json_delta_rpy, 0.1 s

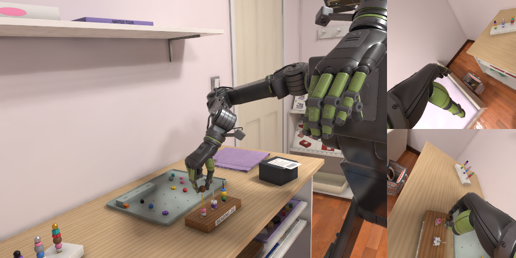R 470 -235 126, 0 -1 -100, 100 -3 0, 9, tips 15 30 124, 15 62 125, 7 45 64, -10 42 58, -22 42 52. L 509 228 403, 0 0 -100, -100 0 0, 96, tips 15 12 123, 21 -106 124, 4 -106 125, -13 -107 122, -28 -104 102. Base. Camera 934 502 511, -51 -83 -22, -84 53 -7

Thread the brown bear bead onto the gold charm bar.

{"right": {"position": {"x": -0.4, "y": -0.9, "z": -2.1}, "grip": 0.00}}
